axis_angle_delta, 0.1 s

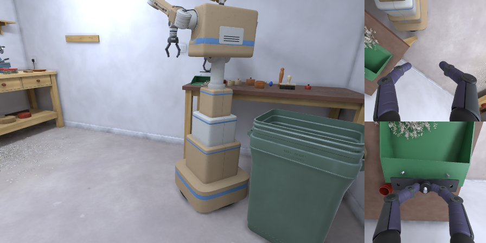R 458 -214 986, -1 2 -100, 68 73 1, 19, tips 0 -18 145, 0 17 146. L 361 199 1113, 0 1 -100, 1 100 1, 60, tips 0 39 146, 0 -38 147. Base. Camera -1212 881 1116, 85 -42 -32, -44 -90 2

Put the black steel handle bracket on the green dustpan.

right position: -0.8 0.7 -0.9; rotation: 0.48 0.47 -0.74 1.2; gripper: 0.4; thumb: 0.0 2.6 -1.4; index: 0.0 -3.9 -2.3
left position: 0.0 0.0 0.0; rotation: 0.99 -0.15 -0.02 0.1; gripper: 6.1; thumb: 0.0 0.0 0.0; index: 0.0 0.0 0.0
base: 0.0 0.0 0.0
